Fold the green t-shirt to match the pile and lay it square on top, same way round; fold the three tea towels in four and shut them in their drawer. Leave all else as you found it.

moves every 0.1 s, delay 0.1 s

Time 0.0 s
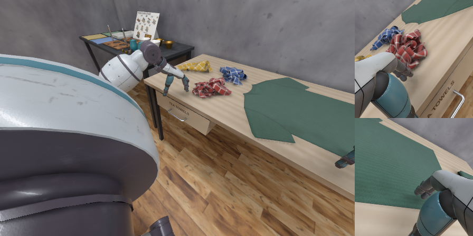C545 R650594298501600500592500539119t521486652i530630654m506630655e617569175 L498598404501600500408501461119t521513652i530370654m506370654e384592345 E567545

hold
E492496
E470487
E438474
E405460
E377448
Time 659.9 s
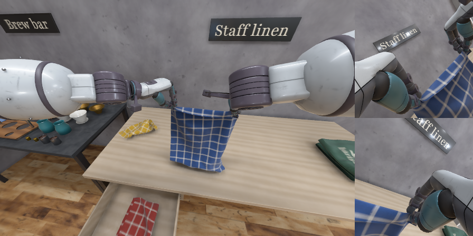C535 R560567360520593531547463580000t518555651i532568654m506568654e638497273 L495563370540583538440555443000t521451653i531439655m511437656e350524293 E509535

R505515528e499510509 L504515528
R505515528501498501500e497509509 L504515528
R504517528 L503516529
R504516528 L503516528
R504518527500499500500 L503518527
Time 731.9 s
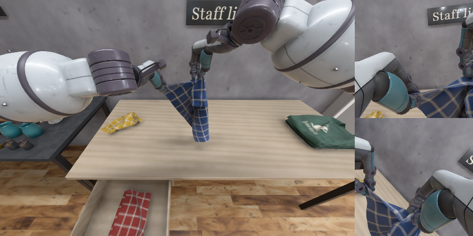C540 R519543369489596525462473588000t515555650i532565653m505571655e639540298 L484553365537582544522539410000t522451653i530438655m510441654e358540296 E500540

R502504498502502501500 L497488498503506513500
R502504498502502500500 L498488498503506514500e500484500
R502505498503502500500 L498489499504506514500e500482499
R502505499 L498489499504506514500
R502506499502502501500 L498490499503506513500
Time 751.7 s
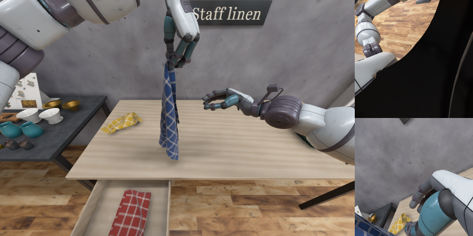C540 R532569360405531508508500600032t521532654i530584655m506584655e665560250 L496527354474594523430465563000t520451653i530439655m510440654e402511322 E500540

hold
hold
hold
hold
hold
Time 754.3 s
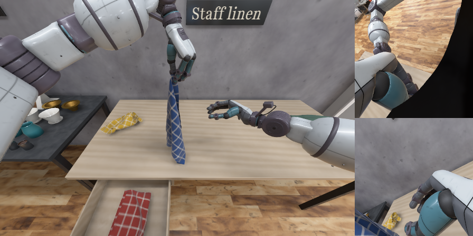C540 R543591368405531508508500600032t521532654i530584655m506584655e665560251 L499548368484598511422481560000t520451653i530439654m510440654e403527326 E500540

R508522511 L504521518499497496500e503513503
R509525512 L505523520498497496500e506515504
R509528514 L505526524497496496500e509518505
R510528517 L506525527497496495500e510516505
R509528517 L506523529498496495500
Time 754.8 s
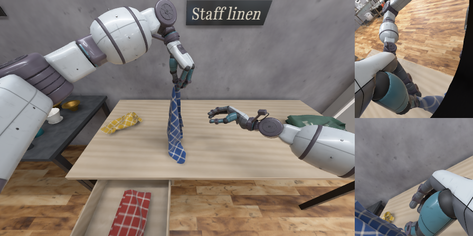C540 R547604375405532508509500600032t521532654i530584655m506584655e661575252 L502560380491599505417490555000t521451653i530439654m510440654e406535328 E500540

R508527516500502499500 L506518529498496496500
R508525515499504497500 L507514529499496497500
R509526514499505495500 L508513531500497498500
R508524515499506495500 L508511531500497498500e525501507
R507521513499506495500 L507508528500497498500e522498505
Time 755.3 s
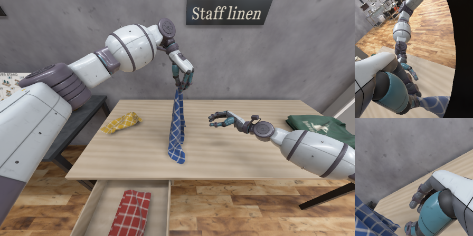C540 R552618384408536513514501599032t521532654i530584655m506584655e659579256 L506569396498600501414497550000t521451653i530439654m510440654e418540332 E500540

R507516512500505495500 L505506525500497498500e520498504
R506513508500503496500e499489510 L504503520
R505510506499502497500e497510500 L503502514
R505507504499502498500e498511497 L503499507501499500500
Re499503499 L502498502
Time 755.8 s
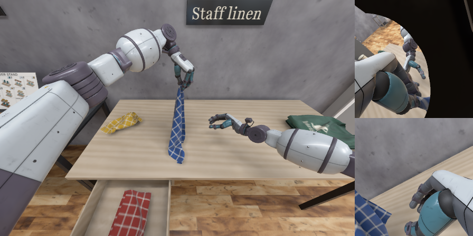C540 R554626388411542518520501598032t521532654i530584655m506584655e658575261 L509572406500600500412500548000t521451653i530439654m510440654e428539333 E500540

hold
hold
R500501500
hold
hold
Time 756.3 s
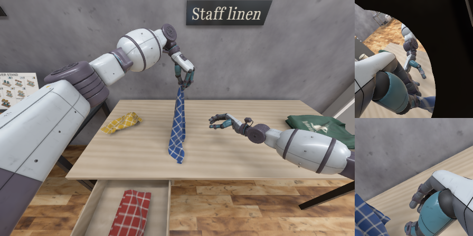C540 R555626389411542519521500598032t521532654i530584655m506584655e658575261 L509572407500600500412500547000t521451653i530439654m510440654e427539333 E500540

hold
hold
hold
hold
hold
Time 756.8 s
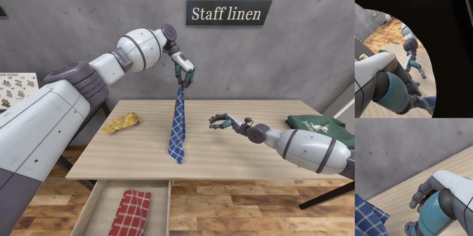C540 R555626389411542519521500598032t521532654i530584655m506584655e658575261 L509572407500600500412500547000t521451653i530439654m510440654e427539334 E500540

hold
hold
hold
hold
hold
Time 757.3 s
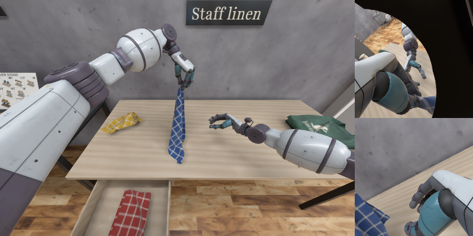C540 R555626389411542519521500598032t521532654i530584655m506584655e658575261 L509572407500600500412500547000t521451653i530439654m510440654e427539334 E500540

hold
hold
R497500502500499501500t500502500i500498500m500499500
R496500506i500497500m500498500e498487514
R496499509500498500500e496500510
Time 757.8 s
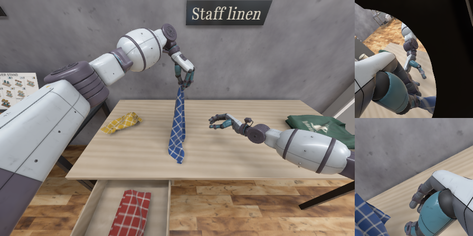C540 R554626390411541518520500598030t522533654i530583655m506583655e658572264 L509572407500600500412500547000t521451653i530439654m510440654e427539334 E500540

R496501509500497500500e493522500
R492502513500495501500e486539500
R488501521501494501500e479543508
R483503525500492502500e473541516
R480503525500491503500
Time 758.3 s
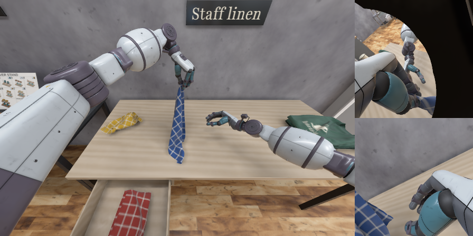C540 R549627398409541511512501599028t522534654i530581655m506582655e648590268 L509572407500600500412500547000t521451653i530439654m510440654e427539334 E500540

R479504523501492502500
R478505520501492502500
R478505517500491502500
R478506515500491502500
R478506515500492502500
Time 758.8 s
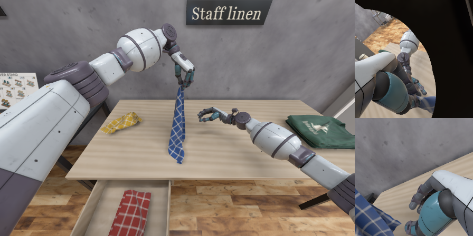C540 R538629408407537494494501600028t522534654i530581655m506582655e632603280 L509572407500600500412500547000t521451653i530439654m510440654e427539334 E500540

R477507513500492502500
R476507510501493502500
R476507506501496501500
R475509500e489503508
R474510494
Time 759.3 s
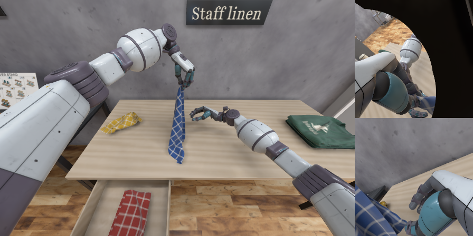C540 R525633412407534484483500598028t522534654i530581655m506582655e619608288 L509572407500600500412500547000t521451653i530439654m510440654e427539333 E500540

R475509493
R478508495
R484506497
R488505498
R493502499
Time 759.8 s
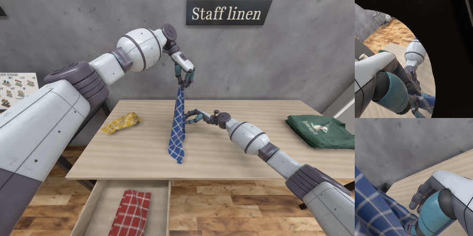C540 R514637410407534484483500599028t522534654i530581655m506582655e616611289 L509572407500600500412500547000t521451653i530439654m510440654e427539333 E500540

hold
hold
hold
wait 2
R499501500t500504500i500497500m500497500
R498501499t500505499i500496499m500498500
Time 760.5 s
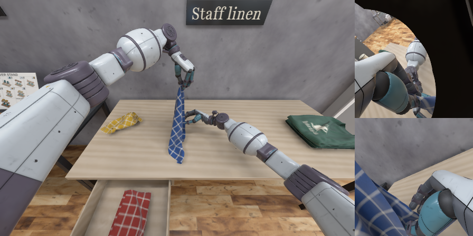C540 R512637410407534484483500599026t522534654i530581655m506581655e616611289 L509572407500600500412500547000t521451653i530439654m510440654e427539333 E500540

R498501499t501517495i500488497m500495498
R498501500t500502500i500497500m500498500
R498501500t499500501i500498501m500496500
R497501499t499497502i500499501m500497501
R497501499t500502500i500496500m500496500
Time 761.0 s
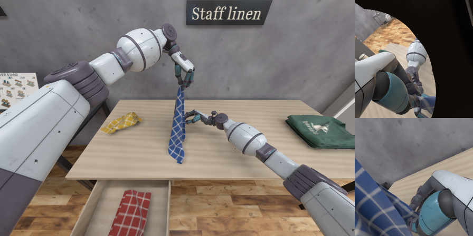C540 R511638409407534484483500599013t521541653i530574655m506576654e615612289 L509572407500600500412500547000t521451653i530439654m510440654e427539333 E500540

Rt500504500i500495500m500495500
R498501500t500504500i500496500m500495500
R498501500t500504500i500495500m500495500
Rt500504500i500495500m500495500
Rt500504500i500495500m500495500
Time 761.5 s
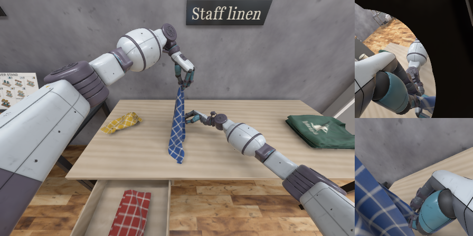C540 R510639409407534484483500599000t522547653i530566655m506568654e615612289 L509572407500600500412500547000t521451653i530439654m510440654e427539333 E500540

Rt500504500i500494499m500495500
Rt500505500m500495500
Rt500506500m500495500
Rt501516495i499488496m500496498
Rt504531487i498478491m501491495
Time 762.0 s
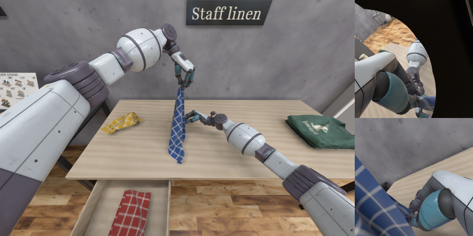C540 R510639409407534484483500599000t521548654i530565655m506561655e615612289 L509572407500600500412500547000t521451653i530439654m510440654e427539333 E500540

Rt506542479i497470486m501487493
hold
Ri497472486
R500499500 L499500500500499500500
R505497500501500498500 L497499501499497499500
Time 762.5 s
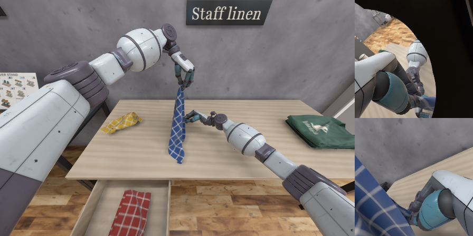C540 R510638409407534484483500599000t521550654i530562655m504557653e615612289 L509572407500600500411500547000t521451653i530439654m510440654e427539333 E500540

R512495499502501496500t506540480 L494498501499494498500
R519491498503502494500 L491496501499491497500
R522487495505502492500e526479495 L488496499499489496500
R524483494506502491500e530474494 L486495498499487495500
R524482493506502490500 L485494497498486494500
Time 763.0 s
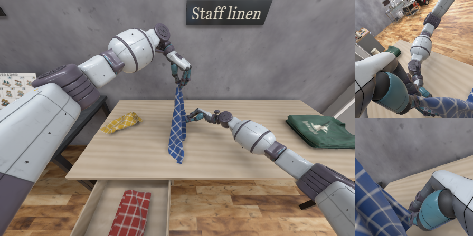C540 R520633408412546490486494599000t520551653i530563655m504557652e626603287 L504570407506600499405506531000t521451653i530439654m510440654e416541331 E500540

R523481492505502490500 L485493496498485494500
R521478492506502490500 L486492494499485495500
R518478490506502490500 L487493492499485495500
R516477489506502491500 L487492490500485494500e460503483
R514474487505502491500 L486490487500485493500e459503481
